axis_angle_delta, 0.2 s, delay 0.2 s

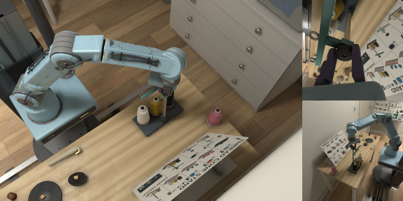R 459 415 280, 0 0 -100, 81 59 0, 28. Base. Camera 846 40 1228, -37 28 -88, 61 79 -1

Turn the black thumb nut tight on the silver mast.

position: 0.3 -0.3 0.0; rotation: -0.05 -0.02 -1.00 6.7; gripper: 0.0
base: 0.0 0.0 0.0
